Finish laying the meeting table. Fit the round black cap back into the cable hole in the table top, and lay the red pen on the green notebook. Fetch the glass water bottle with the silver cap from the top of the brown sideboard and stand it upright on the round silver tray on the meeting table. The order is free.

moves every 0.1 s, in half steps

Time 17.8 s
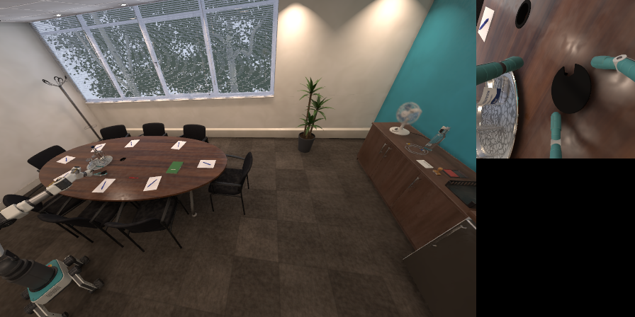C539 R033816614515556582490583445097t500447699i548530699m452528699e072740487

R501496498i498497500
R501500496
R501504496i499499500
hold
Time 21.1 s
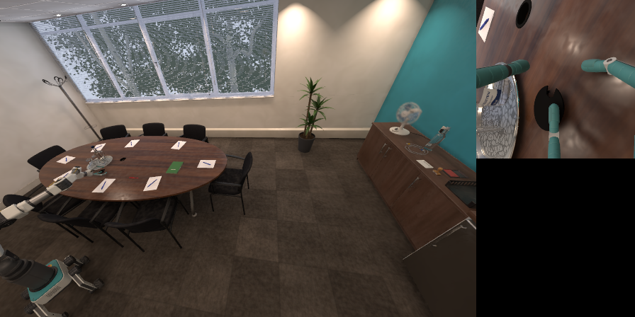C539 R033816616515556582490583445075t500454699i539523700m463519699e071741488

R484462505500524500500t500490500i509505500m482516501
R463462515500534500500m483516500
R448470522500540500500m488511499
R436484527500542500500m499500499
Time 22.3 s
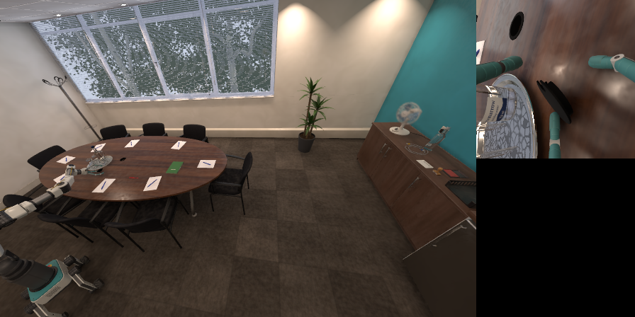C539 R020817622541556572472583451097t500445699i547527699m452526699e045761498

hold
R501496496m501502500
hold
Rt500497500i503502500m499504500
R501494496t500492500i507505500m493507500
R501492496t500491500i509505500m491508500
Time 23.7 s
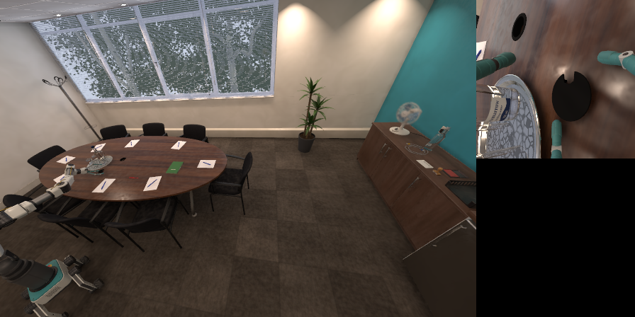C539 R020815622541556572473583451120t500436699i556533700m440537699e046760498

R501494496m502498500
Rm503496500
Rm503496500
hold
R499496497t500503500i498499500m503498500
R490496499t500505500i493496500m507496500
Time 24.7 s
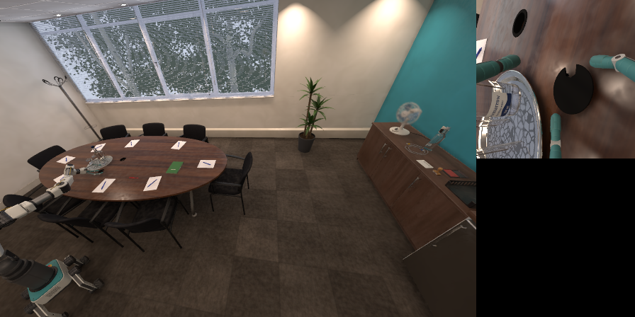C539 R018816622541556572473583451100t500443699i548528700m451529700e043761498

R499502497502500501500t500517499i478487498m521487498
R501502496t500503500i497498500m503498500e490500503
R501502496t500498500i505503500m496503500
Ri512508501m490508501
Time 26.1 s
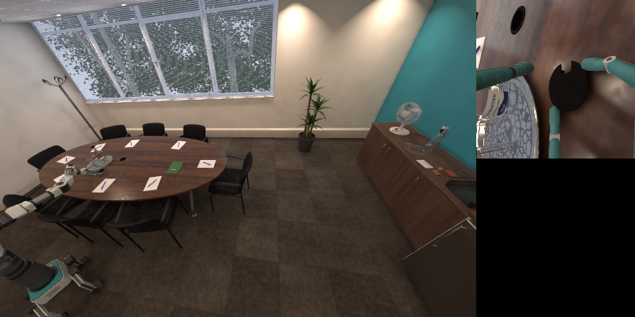C539 R017818623540556572473583451073t500462699i540521700m460521700e043761498

R499500497t500508498i485493497m515493497
Rt500522494i467482492m533482492
R501500496t500536489i451474483m549474483
Ri452478483m548478483
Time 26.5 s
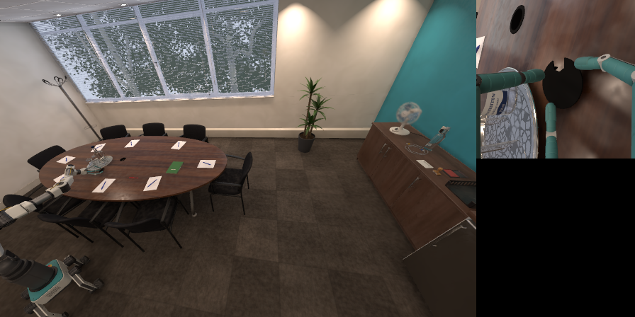C539 R017818623540556572473583451048t500484693i536509698m463511699e042761499

Rt500479506i495510502m504504501
Rt500468510i497520504m505508501
Ri497523504m507508501
Ri496512501m507508500
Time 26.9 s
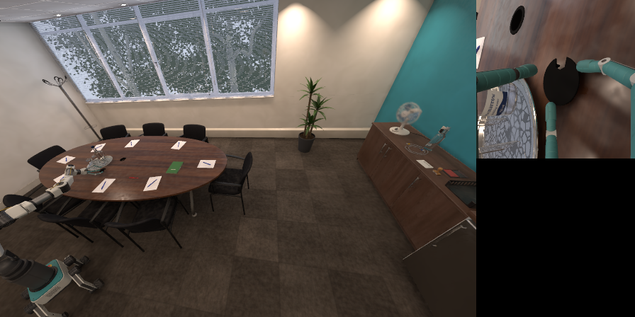C539 R017818623540556572473583451063t500465699i535520700m464513699e043761498

Rm508509500
Ri496502500m508510500
Ri498500499m502502500
R499498497i498499499m498497500
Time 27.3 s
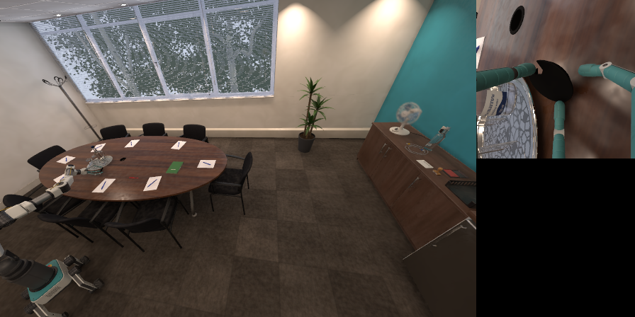C539 R017818623540556572473583451061t500464699i531523700m472523699e042761499

Ri499498499m497496500
Ri500498500m497497500
Ri501497500
Ri501498500
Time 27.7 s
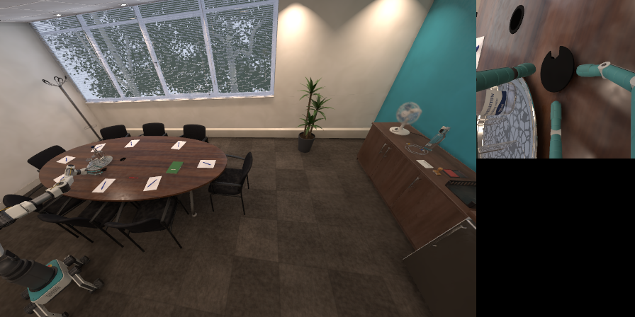C539 R017819623540556572473583451060t500464699i530520699m469519700e042761499

Rt500499500i502499500m499500500
R503494497t500493500i507502500m494503500
R506492496t500488500i511505500m489506500
R508490494499500502500t500484500i515508500m486508500
R508488494
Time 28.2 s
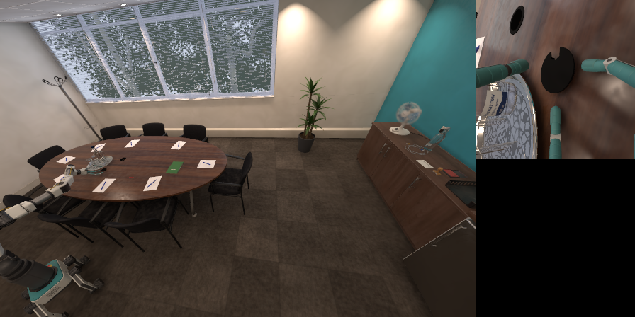C539 R017818623540556572473583451077t500454699i539522700m461522700e043761498

R510490497m493504500
R511492499497500501500i503503500m497502500
R511492504i501501500m499501500
R511492506497502503500
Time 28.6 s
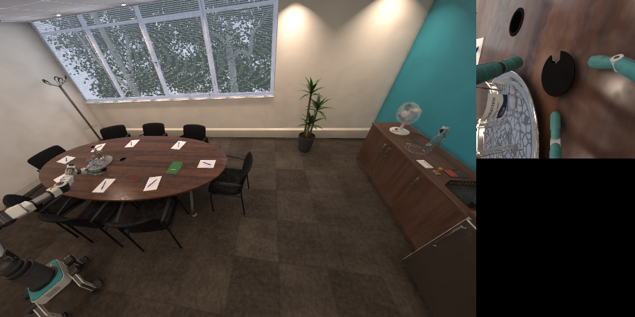C539 R019817623540557572472582450096t500446699i547527699m453527700e044760498

R511492510
R509492511497500503500
R510492514
R511492517497500501500
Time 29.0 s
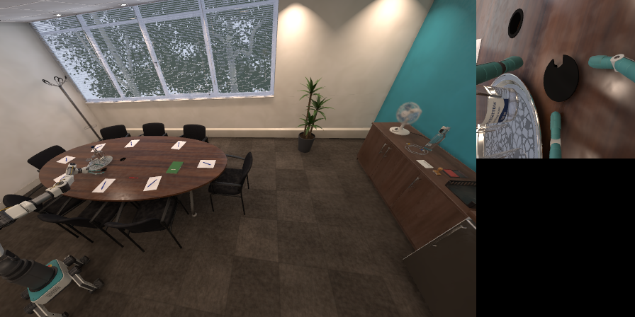C539 R021817625539559570471581449096t500446699i547527699m453527700e043760499

R514494520497500501500
R515494524497500501500
R515496524497500501500
R514496522497500501500
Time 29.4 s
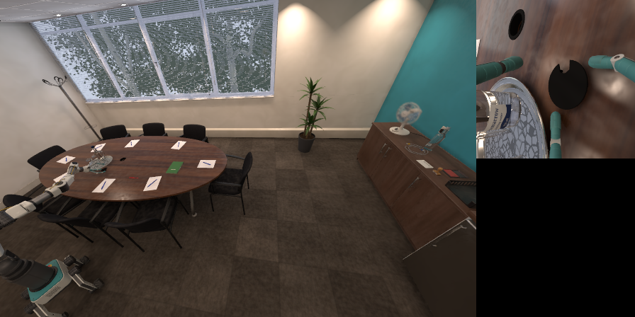C539 R022817628539560570470580448096t500446699i547527699m453527700e039760499

R512496515
hold
hold
hold
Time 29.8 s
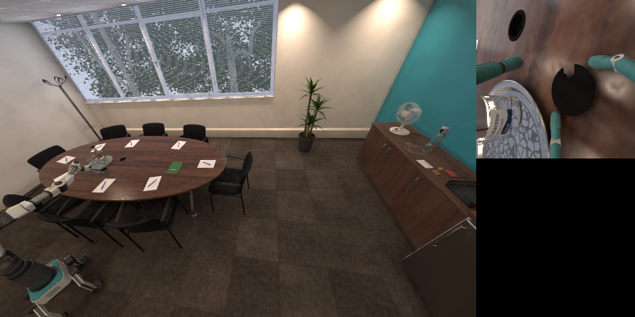C539 R024817631539561569470579447096t500446699i547527699m453527700e037760500

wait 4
R502494494
hold
hold
hold
R502498494t500501500i499499500m501499500
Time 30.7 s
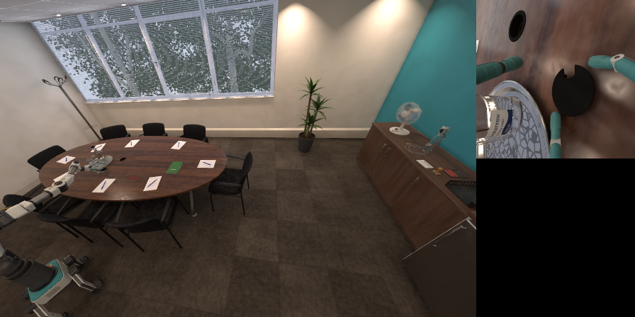C539 R024817631539561569470579447096t500446699i547527699m453527700e037760500

R502500494499500502500i498499500m502499500
R502500494t500512499i485492499m514492499
Rt500502500i498499500m502499500
Rt500509499i489494499m511494499
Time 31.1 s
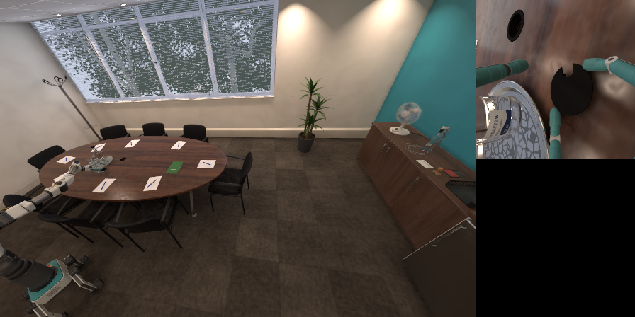C539 R024817631538562569469579446083t500452699i541523699m458524699e037760500

Rt500496500i504503500m497503500
Rt500497500
Rt500495501m496504500
Rm498501500
Rm500500501
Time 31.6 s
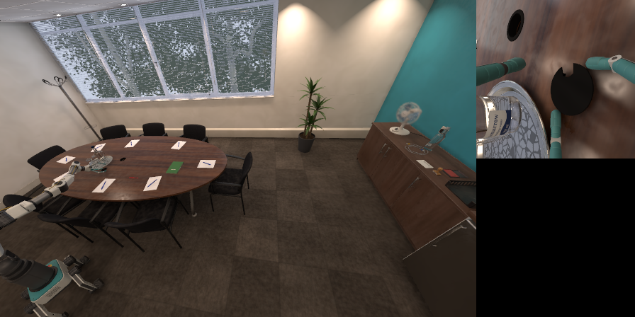C539 R024817631538562569469579446089t500450700i544525699m456526699e037760500

Rt500503500i497499500m502498500
R501496496t500505500i493496500m507496500
R503496497t500517498i479488497m521488497
Rt500504500i496497500m505497500
R503496497t500496500i501502500m499502500
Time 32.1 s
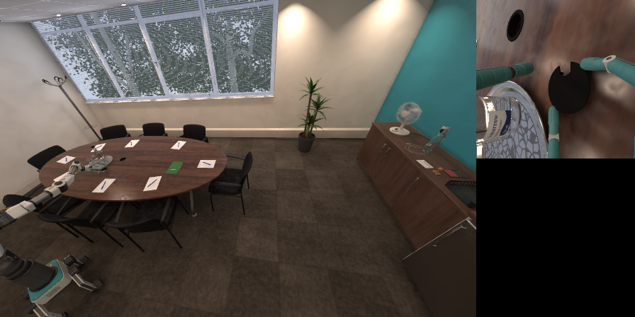C539 R024818631538562569469579446072t500461699i540520699m460520699e037760500

Rt500490501i502506501m498506500
hold
R501496496i500503500
Ri499500500
Ri499499500m501499500
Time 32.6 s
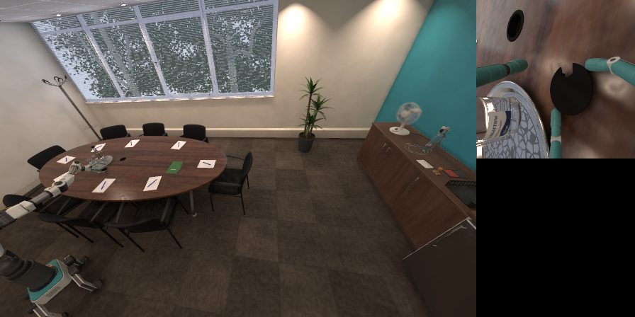C539 R024818631538562569469579446084t500453700i542525700m458525699e037760500

hold
Rt500502500i498498500m502498500
R501494496t500504500i495497500m505497500e482494502
Rt500513498i484490497m516491498
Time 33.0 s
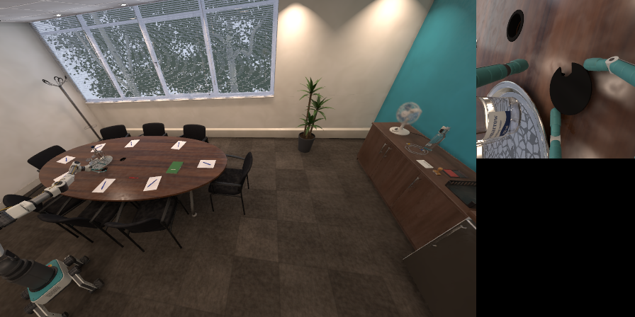C539 R024818631538562569469579446082t500453700i541524700m458524699e037760500

Rt500521496i473485494m527485495
Rt500496500i500501500m501501500
R501496496i504507501m496506501
Ri505510501m495510501
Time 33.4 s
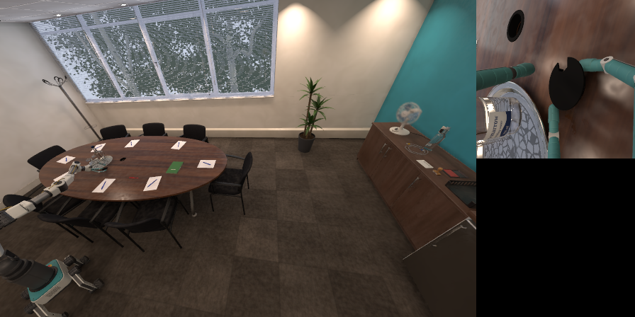C539 R025818632538562569469579446072t500458699i538521699m462521699e037759500

hold
Ri501500500m499501500
Rm501498500
Ri499498500
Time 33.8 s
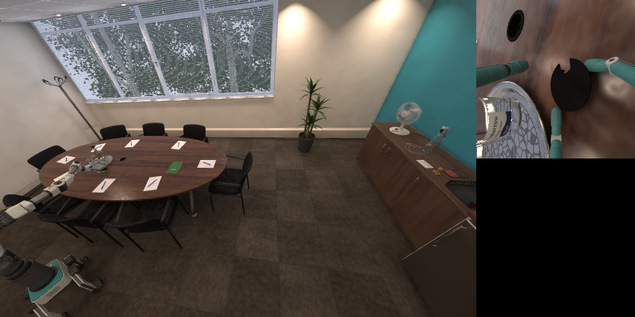C539 R025818632538562569469579446080t500454699i540524699m460524700e036759500

hold
Rt500499500i501500500m499500500
R501494496t500493500i506503500m494503500
R501492496m493504500
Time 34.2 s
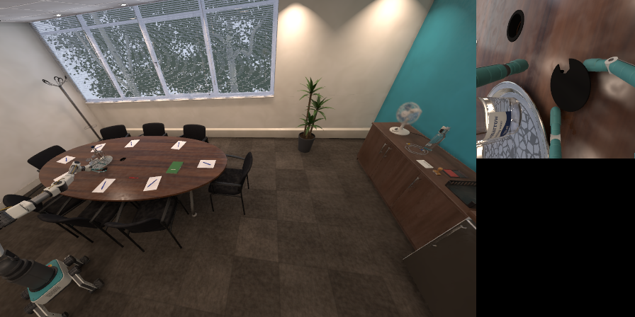C539 R025818632538562569469579446080t500454699i540523699m460523700e036759500

R503490497
R503490497i502501500
R505490497
R507490498
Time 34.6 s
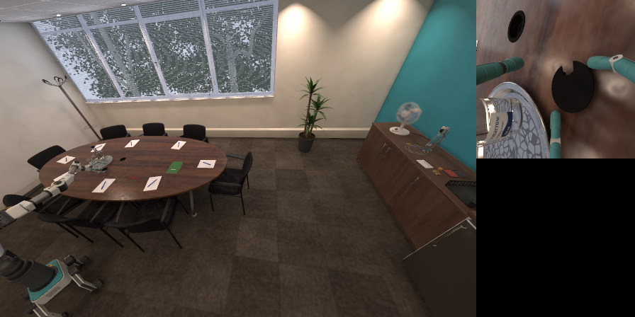C539 R025817632538562569469579446093t500447699i546526700m454527700e036759500

hold
hold
hold
hold
R503496497500498500500t500502500i498499500m503499500
